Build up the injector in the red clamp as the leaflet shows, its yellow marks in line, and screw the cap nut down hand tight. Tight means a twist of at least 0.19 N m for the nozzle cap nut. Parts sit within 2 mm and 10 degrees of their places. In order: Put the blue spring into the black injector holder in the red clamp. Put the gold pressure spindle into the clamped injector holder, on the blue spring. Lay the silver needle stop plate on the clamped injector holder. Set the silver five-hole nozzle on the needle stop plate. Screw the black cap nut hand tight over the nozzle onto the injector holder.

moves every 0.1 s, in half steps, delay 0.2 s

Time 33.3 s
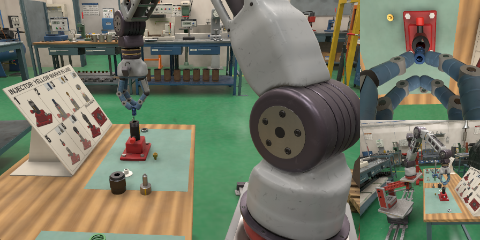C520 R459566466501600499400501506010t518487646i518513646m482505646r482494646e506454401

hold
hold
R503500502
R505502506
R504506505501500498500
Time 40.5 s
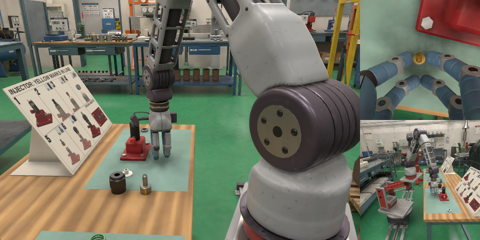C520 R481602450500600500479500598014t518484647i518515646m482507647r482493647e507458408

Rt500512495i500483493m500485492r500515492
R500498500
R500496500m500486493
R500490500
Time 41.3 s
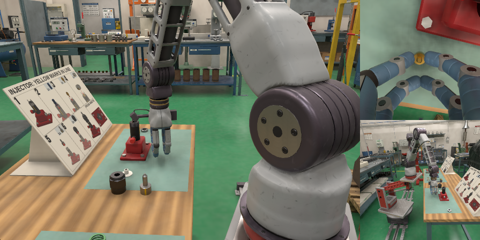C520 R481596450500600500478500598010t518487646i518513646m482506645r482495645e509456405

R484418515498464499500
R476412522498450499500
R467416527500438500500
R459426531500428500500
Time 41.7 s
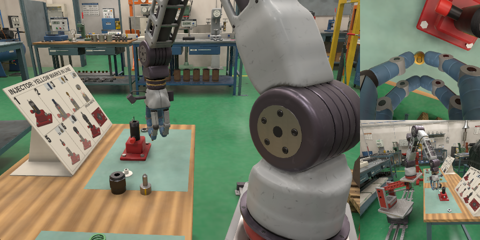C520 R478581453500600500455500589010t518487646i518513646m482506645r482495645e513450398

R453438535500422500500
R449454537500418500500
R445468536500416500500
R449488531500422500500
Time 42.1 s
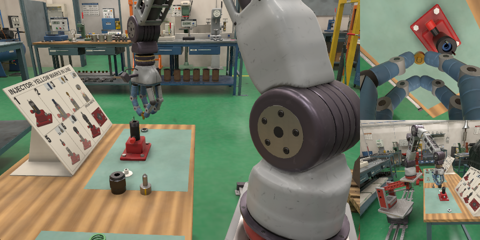C520 R468567461500600500414500551010t518487646i518513646m482506645r482495645e511449397

R459508524500434500500
R476528515500460500500
R491538506
R499528502
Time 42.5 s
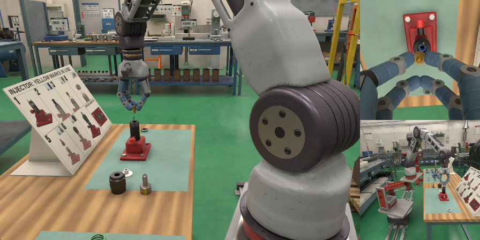C520 R460569466500600499400500505010t518487646i518513646m482506645r482495645e506455402

R500512500
R500502500
hold
hold
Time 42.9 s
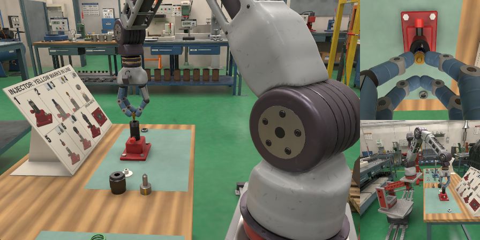C520 R459572466500600499400500506010t518487646i518513646m482506645r482495645e505456403

R500506500500500497500
R500510500
R498512499500500497500
R500510500
R500510500
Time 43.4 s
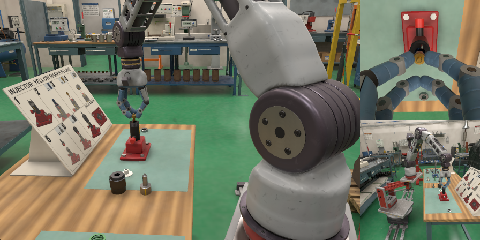C520 R460573466502600499400502506010t518487646i518513646m482506645r482495645e504457404

R500508500
R500506500
R500504500
hold
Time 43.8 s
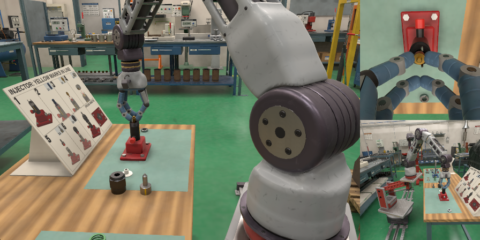C520 R459575466502600499400502506010t518487646i518513646m482506645r482495645e503458404

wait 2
Rt500505498i500492497m500493497r500507497
Rt500501500i500499500m500499500r500501500
Rt500499500i500501500m500501500r500499500
hold
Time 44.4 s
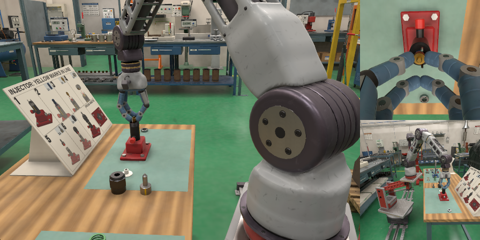C520 R459575466502600499400502506012t518486646i518514646m482507646r482494646e503458404

Rt500499499i500500499m500501499r500499499
Ri500501500
Rt500495500i500505500m500505500r500495500
R500498500t500491500i500509500m500513501r500487501
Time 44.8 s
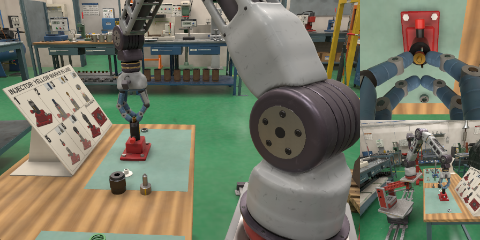C520 R459575466502600499400502506014t518484646i518515646m482508645r482492645e503458404

R500484500t500489500i500512500m500516501r500483501
R499472504500502500500t500490501i500511501m500515501r500484501
R501482531500510500500t500495501i500506501
R503504562500518500500t500499500i500502500m500506500
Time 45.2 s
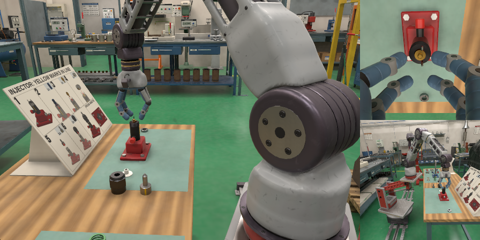C520 R459571467502600499400502507039t518472646i518527647m482524646r482475646e504457403

R505522586499524502500t500501500
R504530598502528501500
R504540604502528501500
R504544604502526501500
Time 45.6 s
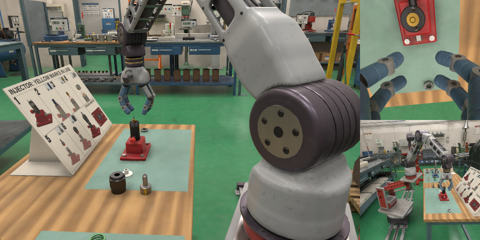C520 R461576486502600499403502525040t518472647i518528646m482528646r482472647e503466414

R504550601502524501500
R503556592503524502500
R503562575503520502500
R502562557502516501500
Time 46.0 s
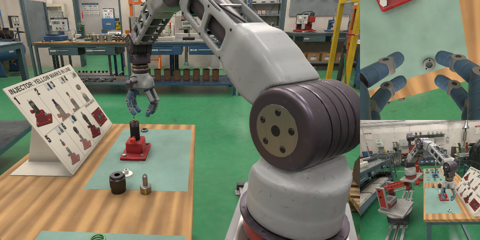C520 R462586505501600499409501541040t518472647i518528646m482528646r482472647e501485429

R499554534
R500542517
R501524506
R500512503
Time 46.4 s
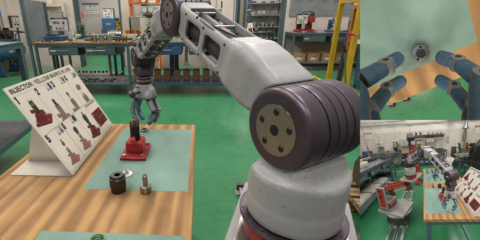C520 R462597513500600499412501547040t518472647i518528646m482528646r482472647e500498436

R500502500
hold
hold
hold
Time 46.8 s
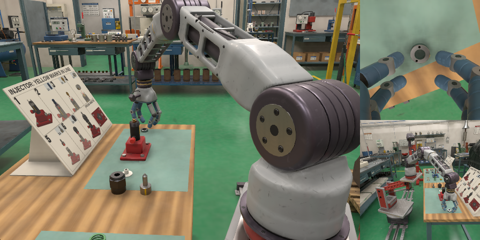C520 R462599514500600500412500547040t518472647i518528646m482528646r482472647e500499436

R500508503
R502516504
R502522504502502501500
R500520503
R500516500
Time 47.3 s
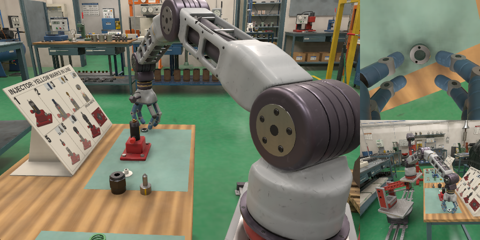C520 R462602514500600500412500547040t518472647i518528646m482528646r482472647e500501437

R500510500
R500504500
hold
R500502500
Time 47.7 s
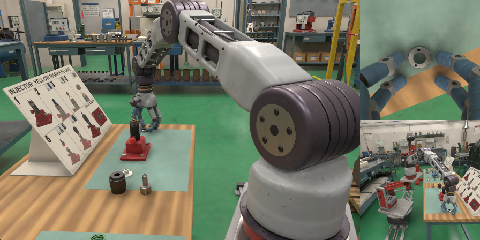C520 R462604514500600500412499548040t518472647i518528646m482528646r482472646e500502437

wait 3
Rt500504500i500497500m500497500r500503500
R500502500500498500500t500505500i500496500m500496500r500505500
Rt500505500i500496500m500496500
Rt500505500i500496500m500496500r500505500
Rt500505500i500496500m500496500r500505500
Rt500505500i500496500m500496500
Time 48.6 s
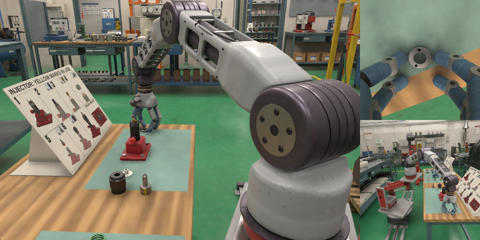C520 R462604514500600500412500547031t518477647i518524646m482525646r482476646e500502437

Rt500501500i500501500m500496500r500505500
Ri500501500m500496500r500504500
Rm500496500r500504500
Rm500496500r500505500
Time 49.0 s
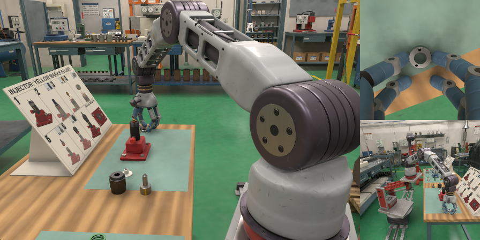C520 R462604514500600500412500547029t518479647i518524647m482519646r482482646e500502437

Rm500496500
Rm500496500r500505500
Rm500496500r500505500
Rm500496500r500505500
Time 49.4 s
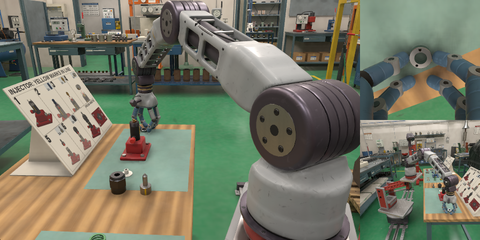C520 R462604514500600500412500547029t518479647i518524647m482515646r482487646e500502437

Rm500496500r500505500
Rm500496500r500505500
Rm500496500r500504500
Rm500496500r500503500
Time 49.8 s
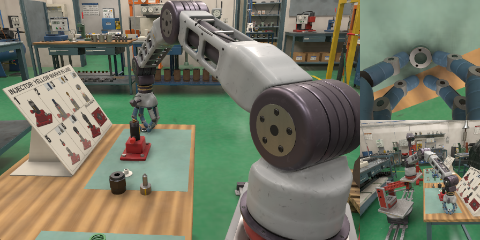C520 R462604514500600500412500547029t518479647i518524647m482510646r482493647e500502437

Rm500495500
R500502500500502500500t500502499i500497499m500498499r500503499
Rt500507498i500491498m500492496r500509496
R500498500t500511496i500485495m500486492r500515492
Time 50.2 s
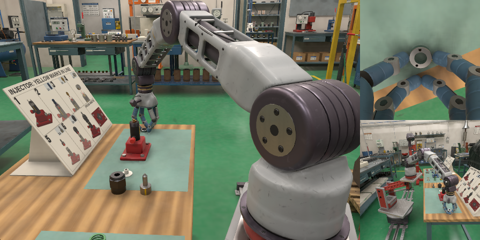C520 R462604514500600500412500548028t518479647i518523646m482508647r482495647e500502437

R500490500t500512496i500483494m500484492r500517491
R500480500
R500466497500504500500i500484495
R500452493500512500500
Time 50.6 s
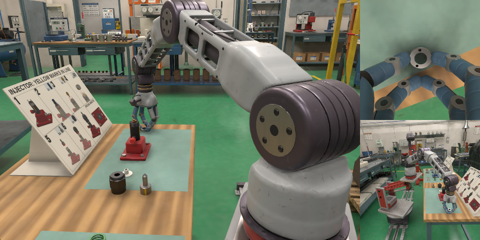C520 R462602514500600500412500548025t518481646i518522646m482507646r482496646e500501437

R504438481500532500500
R506430469500552500500
R508430456500566500500
R507436445497576500500
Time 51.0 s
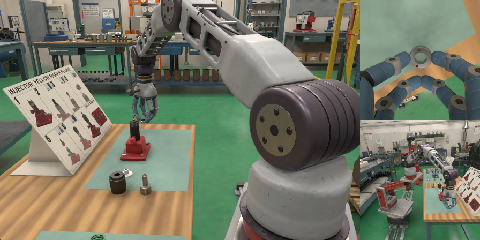C520 R463590510500600501425499566025t518481646i518522646m482507646r482496646e502490432

R505442436497582500500
R503450432497584500500
R503456430500586500500
R501462428500588500500
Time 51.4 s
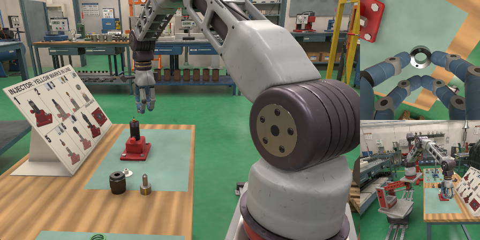C520 R464577497500600500475500597025t518481646i518522646m482507646r482496646e504473422

R498466426497588500500
R497472428497588500500
R495476426497588500500
R491480426500590500500
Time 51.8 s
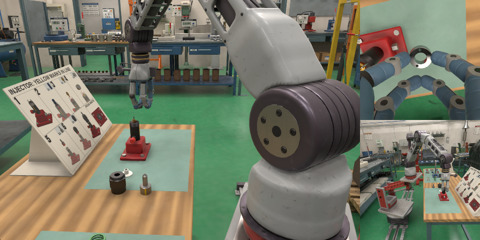C520 R464570481500600500540500592024t518481646i518522646m482507646r482496646e506461411

R490484427500590500500
R489490432499588502500
R490498440497582500500
R490506450498572499500
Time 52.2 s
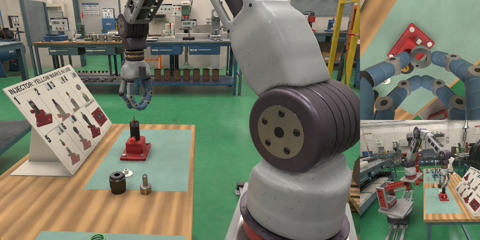C520 R462566466500600501588500548024t518481646i518522646m482507646r482496646e507453400

R492516464498550499500
R495518476500528500500
R497516490500512500500
R500508497
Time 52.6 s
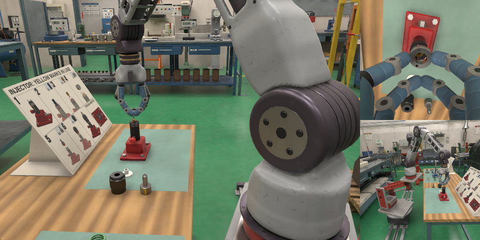C520 R460569457501600500599499510024t518481646i518522646m482507646r482496646e506451397

R500504500
hold
hold
R498502499500496500500
R498506499502492501500
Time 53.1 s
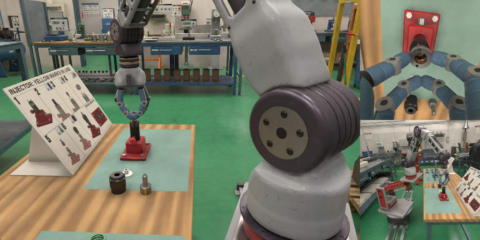C520 R460570457501600500600499509024t518481646i518522646m482507646r482496646e506452397

R500508500
R500506500
R500506500500498500500
R500508500
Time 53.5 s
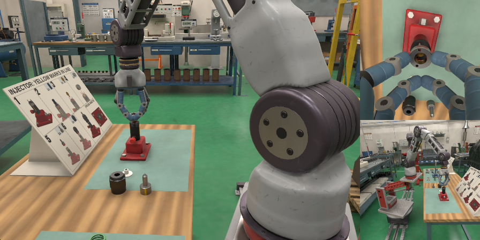C520 R459572457500600501599500513024t518481646i518522646m482507646r482496646e506452397

hold
hold
hold
R500506500
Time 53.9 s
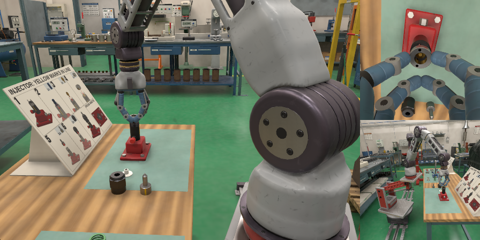C520 R460573457500600501599500513024t518481646i518522646m482507646r482496646e505452397

R500510500
R500512500
R500510500
R500508500
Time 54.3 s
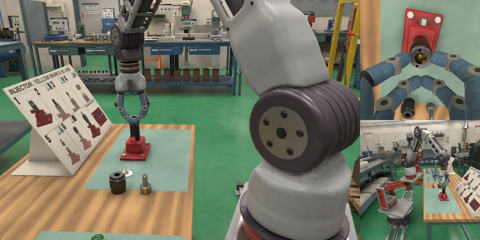C520 R460575457500600501599500513024t518481646i518522646m482507646r482496646e505453398

R500504500
hold
hold
Rt500506498i500492498m500492497r500508496
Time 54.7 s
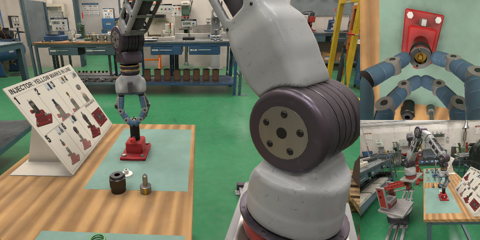C520 R460576457500600501599500513027t518480646i518523646m482508646r482495647e504453399

Rt500499500i500499500m500499500r500501500
Ri500501500m500501500r500499500
hold
Rt500499500i500501500m500501500r500499500
Ri500501500
Rt500495500i500505500m500505500r500495500
R500498500t500492500i500508500m500512500r500488500
R501484498t500491500i500509500m500517500r500483500
R502470494500496500500t500495500i500506500m500515500r500483500
R508478483500474500500t500499500i500502500m500509500r500488500
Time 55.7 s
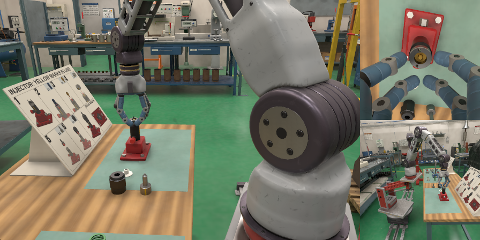C520 R460574457500600501599500513043t518471647i518530646m482519646r482484647e505453398

R516496469500448500500t500502500i500499500
R525504454500430500500i500498500
R528506443500424500500t500502500i500498500
R527508440500422500500i500497500
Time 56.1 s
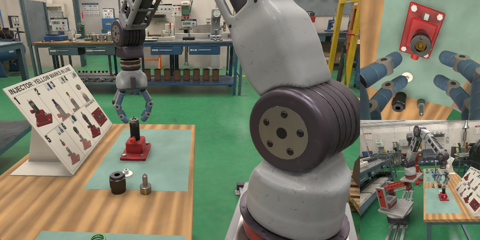C520 R462572452500600501592500539046t518471647i518532646m482527646r482473647e508449393

R529512439500420497500i500497500
R529514439500420497500
R526512439500422500500
R523514440500422500500i500499500
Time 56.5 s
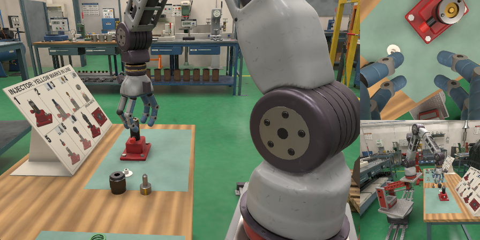C520 R468574439500600501554499584041t518472647i518529646m482528646r482472647e511444386

R523516440498422499500
R520518440498424499500
R519518439500424500500
R516522439500424500500
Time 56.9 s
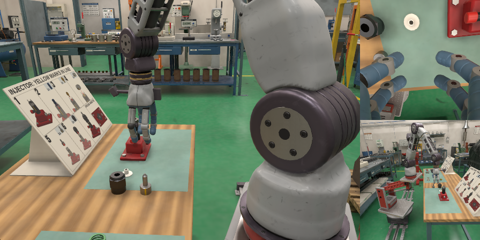C520 R473577426500600500499500600040t518472647i518528646m482528646r482472647e514441380

R516524442500424500500
R513526450500432500500
R510526457500442500500
R506528469498462499500
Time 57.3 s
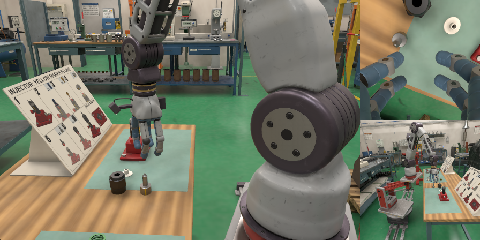C520 R476582413500600500445500584040t518472647i518528646m482528646r482472647e513440377

R503528480498480499500
R501520488500492500500
R501510496
hold
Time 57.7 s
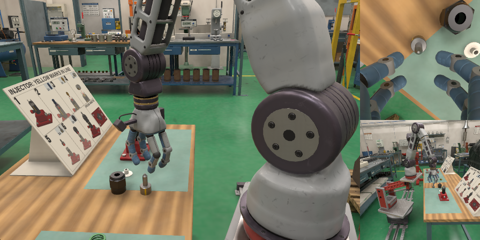C520 R477588407500600500426500568040t518472647i518528646m482528646r482472647e510442378

hold
hold
R499516504
R501532506
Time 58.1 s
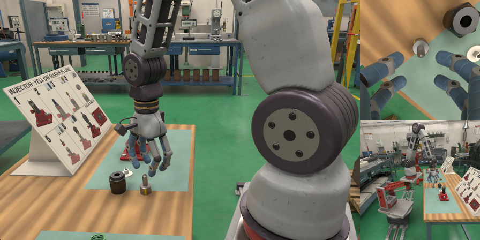C520 R477589406500600500426500567040t518472647i518528646m482528646r482472647e510442378

R501542506
R502542501
R500540500
R500532500
